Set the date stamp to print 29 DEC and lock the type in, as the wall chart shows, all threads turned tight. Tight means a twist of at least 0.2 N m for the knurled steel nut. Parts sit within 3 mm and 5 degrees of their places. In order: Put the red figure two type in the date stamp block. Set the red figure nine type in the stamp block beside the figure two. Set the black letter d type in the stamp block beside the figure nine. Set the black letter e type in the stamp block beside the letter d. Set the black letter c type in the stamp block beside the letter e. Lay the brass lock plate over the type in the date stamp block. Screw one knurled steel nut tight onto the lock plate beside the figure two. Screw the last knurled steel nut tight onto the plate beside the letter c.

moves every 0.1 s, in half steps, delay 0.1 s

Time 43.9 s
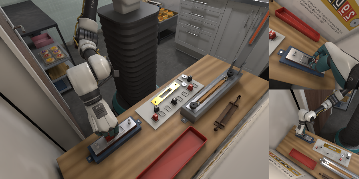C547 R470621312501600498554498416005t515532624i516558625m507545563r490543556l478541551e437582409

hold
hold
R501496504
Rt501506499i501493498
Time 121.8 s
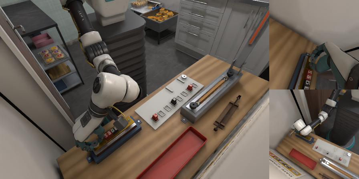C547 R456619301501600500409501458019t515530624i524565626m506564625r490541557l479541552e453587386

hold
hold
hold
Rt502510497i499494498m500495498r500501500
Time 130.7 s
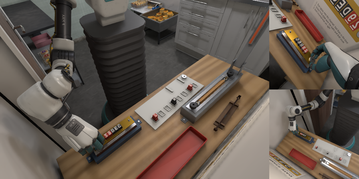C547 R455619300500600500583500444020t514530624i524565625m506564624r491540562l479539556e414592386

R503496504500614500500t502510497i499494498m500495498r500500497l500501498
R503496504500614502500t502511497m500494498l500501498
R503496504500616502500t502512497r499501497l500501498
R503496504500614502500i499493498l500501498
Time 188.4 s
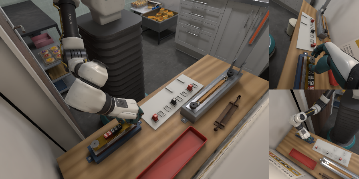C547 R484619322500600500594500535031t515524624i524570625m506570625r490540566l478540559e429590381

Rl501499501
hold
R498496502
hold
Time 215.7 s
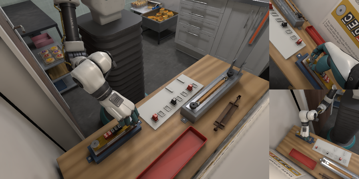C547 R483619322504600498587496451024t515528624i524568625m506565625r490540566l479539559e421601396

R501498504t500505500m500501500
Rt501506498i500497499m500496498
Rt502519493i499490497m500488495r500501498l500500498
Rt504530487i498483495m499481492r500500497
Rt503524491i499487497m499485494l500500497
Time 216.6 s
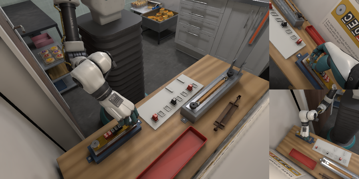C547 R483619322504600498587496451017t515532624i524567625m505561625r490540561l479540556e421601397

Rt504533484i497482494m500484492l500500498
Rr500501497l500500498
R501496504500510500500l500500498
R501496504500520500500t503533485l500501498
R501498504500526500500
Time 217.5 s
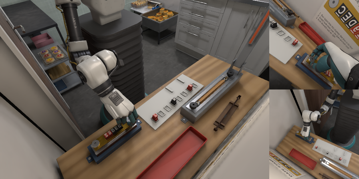C547 R483619323504600497573495432016t512533623i524566625m506562625r490542557l479541552e425603401

R500496502500508502500
hold
Rt509532485
hold
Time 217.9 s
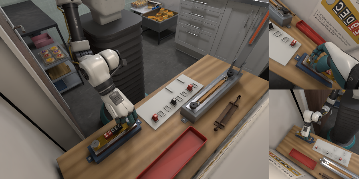C547 R483619323503600497569496428016t512533623i524566625m506561625r490542556l478541551e427604403

R500496502500504500500
R500496502500512500500
R503496504500514500500
hold
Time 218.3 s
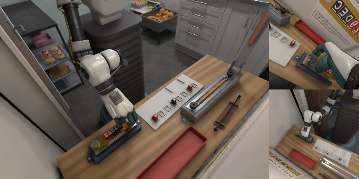C547 R483619323503600497565496424016t513533623i524566625m506561625r490542556l478541551e428604404

hold
R500496502500508500500t509532485
R501496504500514500500
R503496504500512500500
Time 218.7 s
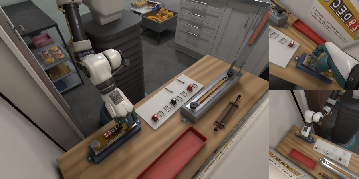C547 R483619323503600497561496421016t513533623i524566625m506561625r490542556l478541551e430605405

hold
R502496502500502500500
hold
hold
R503496504500508500500t509533484i497482494
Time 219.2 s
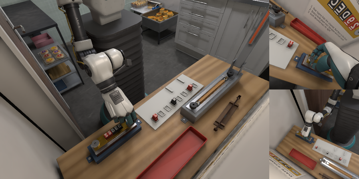C547 R483619323503600497558496419016t514533623i524566625m506561625r490542556l478541551e431605406

R503496504500514500500
R503496504500512500500
hold
hold
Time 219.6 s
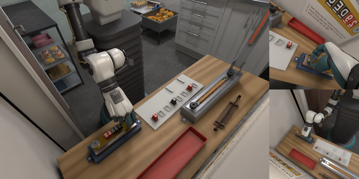C547 R483619323502600496553496415016t514533623i523566625m506561625r490542556l478541551e433605407

R502496502500508500500
R503496504500516500500
hold
hold
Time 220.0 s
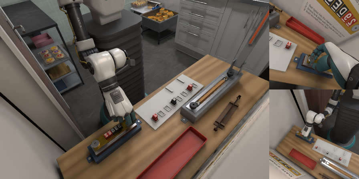C547 R483619323502600496548496413016t514533623i523566625m506561625r490542556l478541551e435606408

hold
R502496502500510500500
R503496504500516500500t510533484
hold
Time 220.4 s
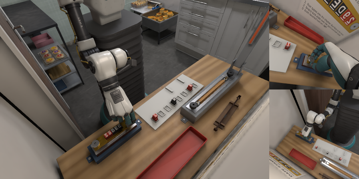C547 R483619323502600496545496411016t514533623i523566625m506561625r490542556l478541551e436606409

hold
R502496502500502500500
hold
hold
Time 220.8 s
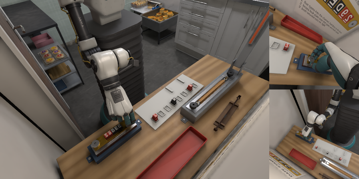C547 R483619323502600496541496409016t514533623i523566625m506561625r490542556l478541551e437606410

R502496502500508500500
R503496504500514500500
R503496504500512500500
hold
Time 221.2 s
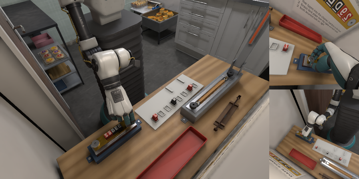C547 R483619323502600496536496407016t514533623i523566625m506561625r490542556l478541551e439606410

hold
Rt508525489i498486495m499488494
R504494501500500500500t503509498i499495499m500496499
Rt500499500i500501500m500501500
R502494502500498500500t500497500i500503500m500504500
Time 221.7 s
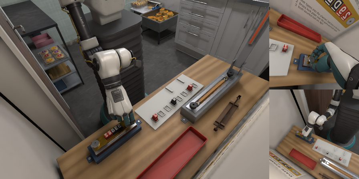C547 R483619323501600496534496406016t514532624i523567625m506561625r490542556l478541551e440606411

R503494504500488500500t501496500i500506500m500505500
R500494502500476500500t502493500i500507500m500508500r500500503l500499502
R500496502500468500500t502493500i500503500m500508500r500499504l500498505
R498498500500466500500t501496500i500498500m500504500r500498507l500499504
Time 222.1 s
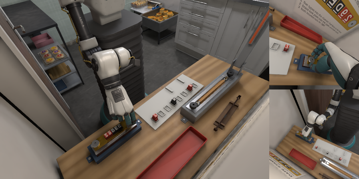C547 R484619323502600496542496409027t514527624i523572625m506566625r490542557l478541552e438606409

R498498502500466500500r500500504
R498496502500466500500r500500504l500500502
R500496502500468500500r500500502
R500496502500468498500r500500502
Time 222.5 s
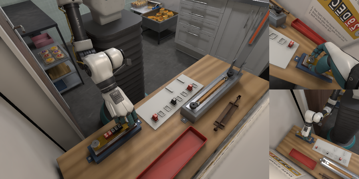C547 R483619323502600497562496422032t515523624i523570625m506570625r490541563l478540556e431605405

R500498502500466498500r500500502l501500502
R500498502500466500500r500500502
R500500502500466500500r500499501
R500500502500470500500r500499501l500500501
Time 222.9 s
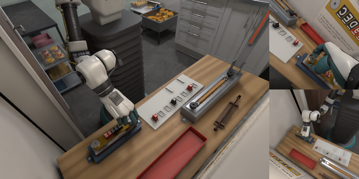C547 R483619323503600497579496439032t515523624i523570625m506570625r490541565l479540558e424603400

R500498502500480500500l500499501
hold
R500496502
hold
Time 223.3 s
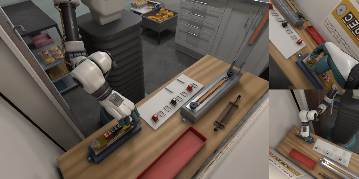C547 R483619323503600498587496451032t515523624i523570625m506570625r490540566l479539560e421601397

hold
Rt500504500i500496500m500495500
R502496502
Ri500501500
Rt500503500m500495500
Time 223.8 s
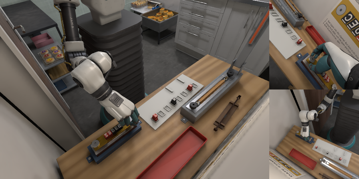C547 R483619322504600498587496451026t515526624i523568625m506566625r490540566l479539560e421601397

Rt500503500i500502500m500495500
Rm501500500
Rt500503500
Rt500503500
Rt500499500m500499500
Rt501511497i500493499m499492498r500500498l500501499
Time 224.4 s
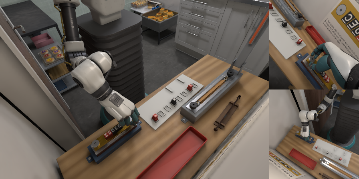C547 R483619322503600498587496451023t515530624i523571625m507566625r490540566l479539560e422601397

Rt501519493i499489497m499488495r500500497l501500497
Rt501515495i499492498m499491496
Rt501517494i499493498m500491496r500500497l501501497
Rt502520493i499491498m500490496r500500497l501501497
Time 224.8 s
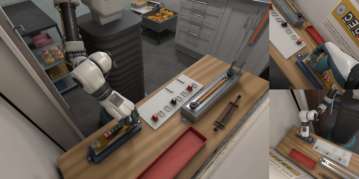C547 R483619322503600498587496451018t516532623i523567625m506562625r490540564l479539557e422601397

Rt502524491i499489497m500488495
Rt502526490i499487497m499487495r500500497l500500498
Rt503529488i498486496m499486494r500500497l500500498
R503496504500502500500t504533484i498483494m499483492l500500498
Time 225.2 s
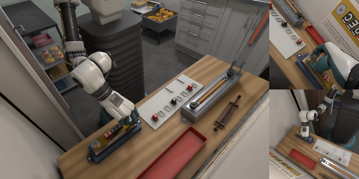C547 R483619322503600498587496451017t516532623i524567625m506562625r490540560l479540554e422601397

R503496504500510500500r500501497l500501498
R503496506500520500500t504534484i498482494
R503496506500526498500i497482494l500501499
R503496506500528500500
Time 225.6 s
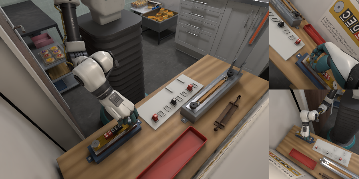C547 R483619322503600498582496443016t514533623i525567625m505561625r491541557l479541552e423602398

R503496504500528500500r499501499l500501499
R503496504500528500500
R503496504498518500500
Rt510534484m500483492r500502499
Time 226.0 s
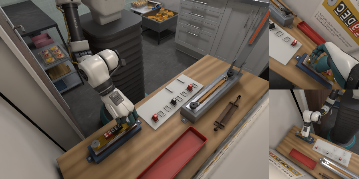C547 R483619323503600497570496429015t511533623i524565625m505562625r490542556l478542551e427604402

R500496502500502500500
hold
R503496504
R503496504500504500500
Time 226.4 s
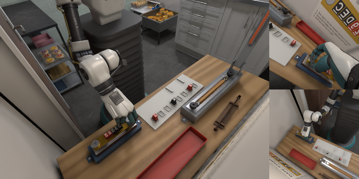C547 R483619323503600497569495428015t512533623i524565625m507562625r490543556l478542551e428604403

R503496504500512500500t511534483
R503496504500514500500
hold
R503496504t513534483
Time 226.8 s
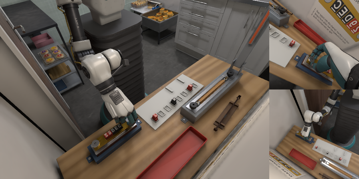C547 R483619323503600496564495423015t511533623i524565625m507562625r490543556l478542551e429605405

hold
hold
R503496504500508500500
R503496504500516500500
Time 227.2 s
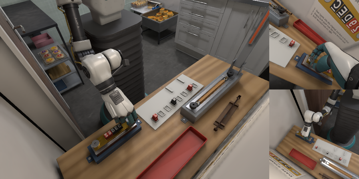C547 R483619323503600496564495423016t512533623i524565625m507562625r490543556l478542551e430605405

R503496506500514500500t513535483i497483494m498482491
hold
hold
R503496504500508500500
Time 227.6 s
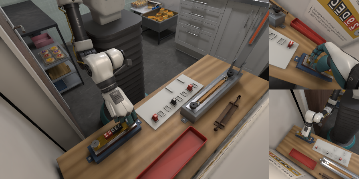C547 R483619323502600496558495419016t512533623i525565625m507562625r490543556l478542551e432605406

R503496504500516500500t515535483
hold
hold
R505496503
